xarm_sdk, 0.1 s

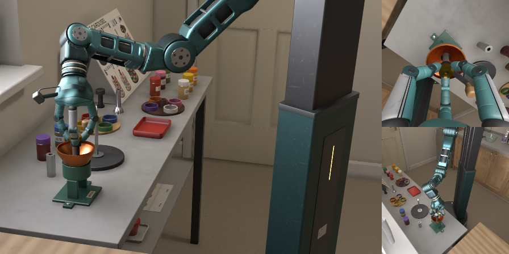R 279 489 166, 0 -1 -100, 70 -71 1, 21, tips 0 -18 151, 18 10 152, -16 9 151. Base. Camera -841 1385 774, 59 -71 -38, -76 -65 4
arm.set_servo_cartesian([279.2, 489.0, 165.8, 179.5, 0.2, 44.7])
arm.set_gripper_position(120)
arm.move_thumb(0.0, -17.7, 151.4)
arm.move_index(17.7, 10.2, 151.8)
arm.move_middle(-15.7, 9.0, 151.4)
base.move(0.0, 0.0, 0.0)

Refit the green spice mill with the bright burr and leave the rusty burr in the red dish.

arm.set_servo_cartesian([281.1, 489.2, 166.7, 179.5, 0.2, 67.7])
arm.set_gripper_position(139)
arm.move_thumb(0.0, 14.6, 130.3)
arm.move_index(-20.4, -11.8, 119.8)
arm.move_middle(20.4, -12.0, 121.4)
